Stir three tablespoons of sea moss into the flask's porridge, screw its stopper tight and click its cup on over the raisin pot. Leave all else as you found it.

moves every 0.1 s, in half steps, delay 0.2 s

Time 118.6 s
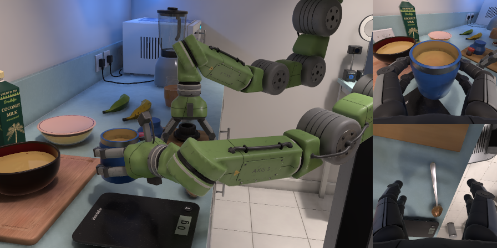C520 R505597463502599487600498500126t519429647i518571647m482571647r482429647e564556514 L467583425438528574577500564076t519546646i518454646m482453647r482548647e574564417

R513480502493574490500t500508499i500489499m500490499r500511499
R512478511491582489500t500505500i500489500m500489500r500511500
R510478517492584487500t500505500i500495500m500491500r500504500
R508478523492586484500t500506500i500495500m500495500r500505500
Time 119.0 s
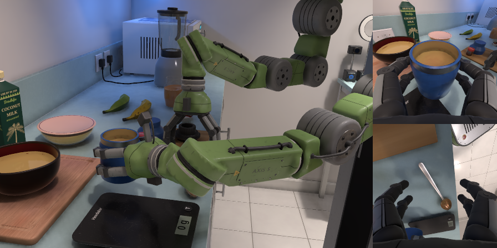C520 R507594462501598483590491458100t519441647i518557647m482557647r482443647e567554516 L467583425438528574577500564076t519546646i518454646m482453647r482548647e574564417

R507480527490586483500t500506500i500499500m500499500r500501500e514496522
R505482531490586480500t500505501i500485500m500486500r500515500e508514520 Le497498498
R505482534490584480500t500499500i500498500m500499500r500502500e506518519 Le497494498
R504484535491580479500t500500499i500498500m500499500r500502500e506516519 L508498520500502500500e497492498
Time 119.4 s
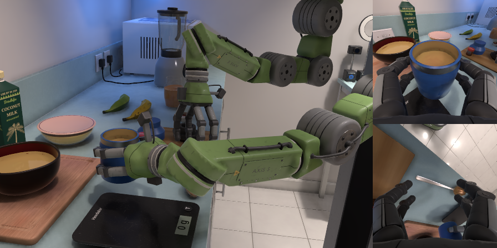C520 R508589467499597476544478413088t519448647i518552647m482551647r482448647e571552521 L467583425438528574577500564076t519546646i518454646m482453647r482548647e574564416

R503484537491576479500t500501499i500505500m500506500r500495500e504514518 L515506548500506500500e508516520
R501486540491574479500e503510520 L521512577499508502500e515528533
R501486543489574477500 L525514595499512502500e516528539
R502484546490574476500t500501500e505512521 L526512603499516502500e506508522
